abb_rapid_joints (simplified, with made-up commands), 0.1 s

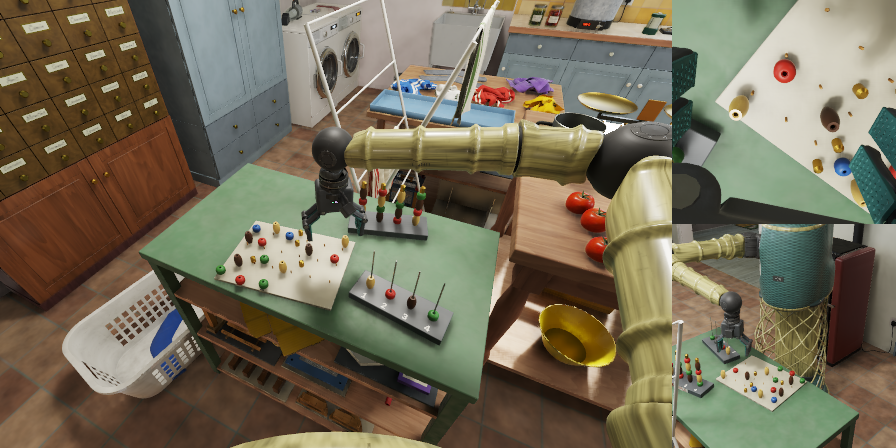R joints 97 28 78 103 94 81 -115, 714 4 120, 0 -1 -100, -15 99 -1, 112. Torso joints 626. Base. Head 0 43. Camera 134 0 680, 74 0 -68, 0 -100 0
MoveAbsJ [97.2,28.4,78.5,102.7,94.4,81.1,-115.2], v10, fine, tool0;
g_MoveTo 111.8;
Set_torso [625.6];
Set_base [0.0,0.0,0.0];
Set_head [0.1,42.6];

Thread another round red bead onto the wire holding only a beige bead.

MoveAbsJ [96.9,28.4,78.2,102.6,94.1,80.8,-115.2], v20, fine, tool0;
g_MoveTo 71.9;
